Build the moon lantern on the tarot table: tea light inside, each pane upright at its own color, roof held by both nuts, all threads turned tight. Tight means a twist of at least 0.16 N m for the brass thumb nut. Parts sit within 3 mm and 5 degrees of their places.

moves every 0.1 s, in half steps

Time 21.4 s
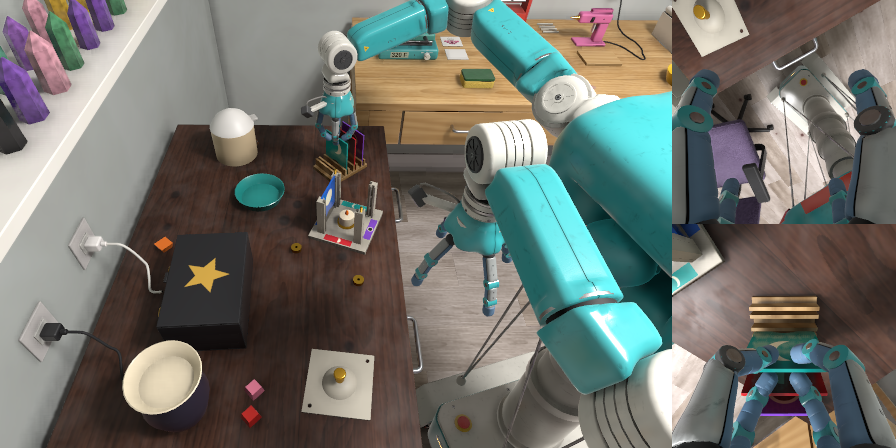C547 R500667476500600499505501600017t500485623i516500623m500516623r484500623e569595495 L548632352500600501470500595126t500573623i573500623m500427623r427500623e567591283

R502502501t500505500i496500500m500496500r504500500
Rt500505500i496500500m500496500r504500500
Rt500505500i496500500m500496500r505500500
R500496500t500505500i496500500m500496500r505500500
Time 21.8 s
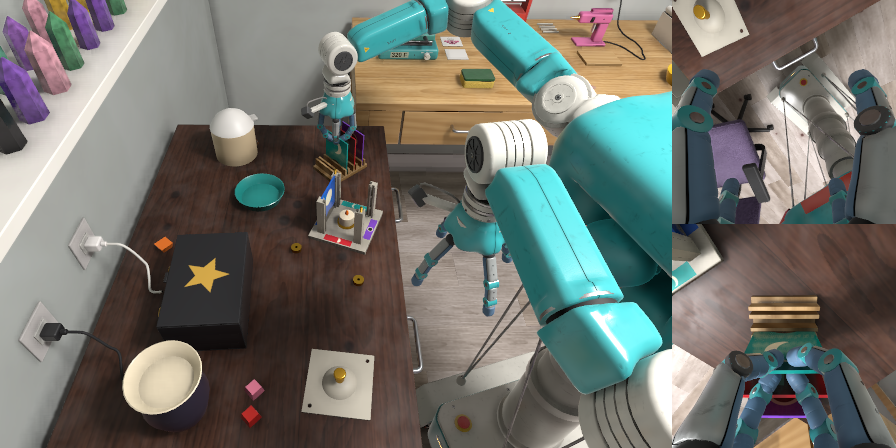C547 R501667476500600499505501600008t500491624i512500623m500512623r488500623e569595495 L548632352500600501470500595126t500573623i573500623m500427623r427500623e567591283

Rt500502500i495500500m500495500r505500500
Rt500500499i495500500m500499500r500500499
R502494499i495500500r499500499
R502482499t500506497i496500497m500494497r507500497
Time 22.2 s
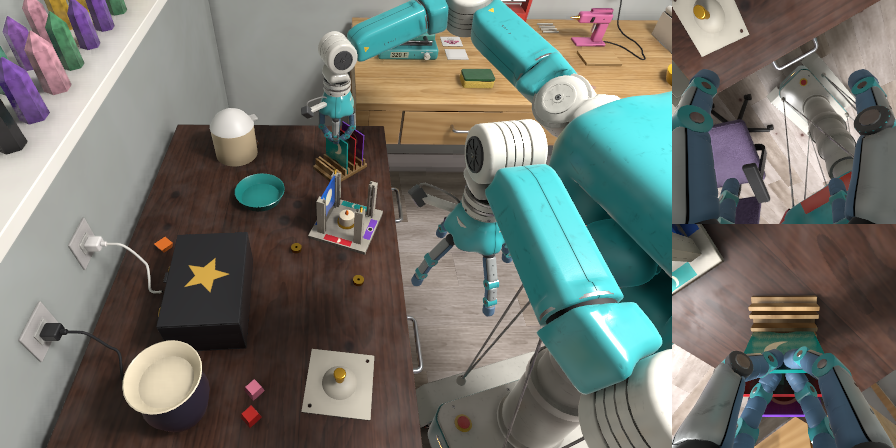C547 R500666476500600499505501600008t500490623i509500624m500512624r488500623e569595495 L548632352500600501470500595126t500573623i573500623m500427623r427500623e567591283

R501462498501498502500t500511495i489500493m500486492r515500493
R507440488502492501500t500515492i482500487m500479487r521500488
R513428471502486501500i482500488r520500488
R519430443503478503500
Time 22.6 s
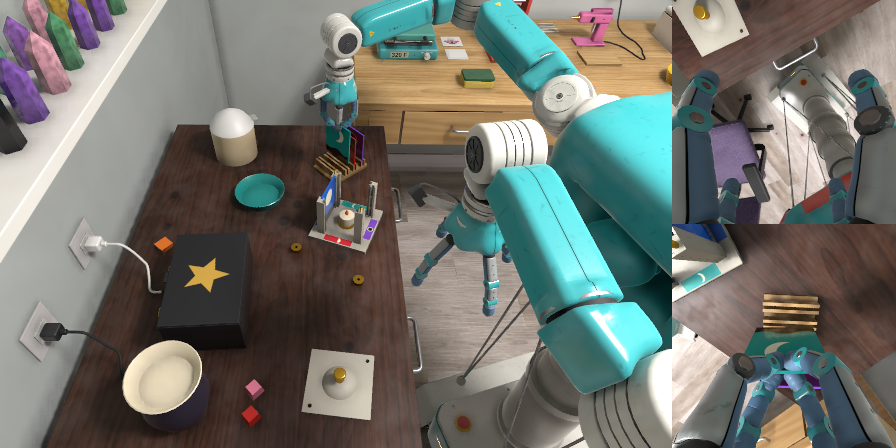C547 R502654472499600501498499600003t500493623i508500622m500509622r491500623e571591495 L548632352500600500470500595126t500573623i573500623m500427623r427500623e567591283

R527438419503472503500t500514492m500482489
R530444408503470503500
R529446406503470503500
R531446406503470503500
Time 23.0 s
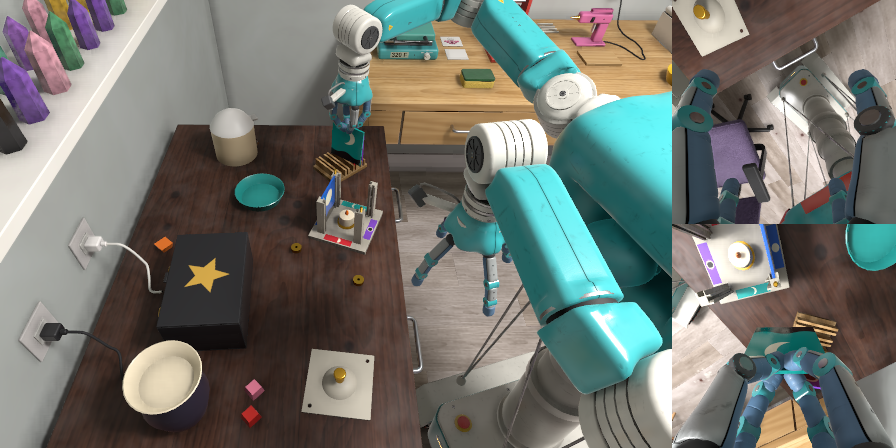C547 R508642452495600503476496597003t500493623i508500622m500509622r491500623e570589494 L548632352500600500470500595126t500573623i573500623m500427623r427500623e567591283

R530448408501470504500e471502486
R524466426501474504500
R517488445501478504500
R512510469501486502500
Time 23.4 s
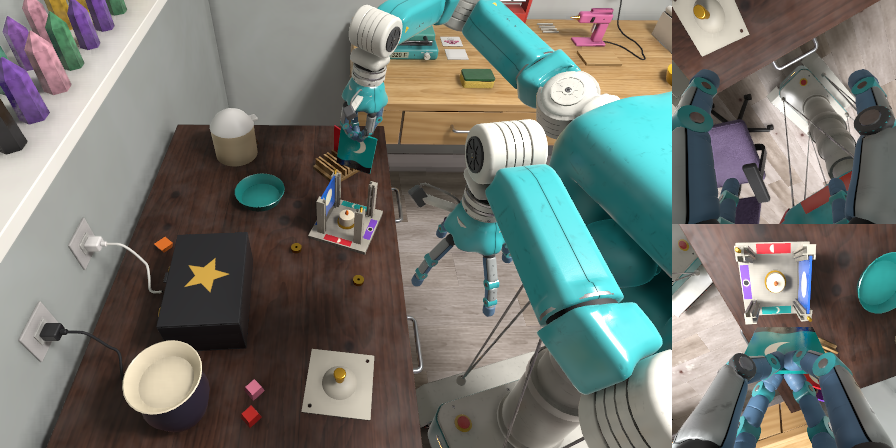C547 R512637437492600503459494591003t500493623i508500622m500509622r491500623e564590491 L548632352500600500470500595126t500573623i573500623m500427623r427500623e567591283

R505522488
R501518498
Rt500514491i484500490m501482489
Rm501482489
Rm502482489r519500488
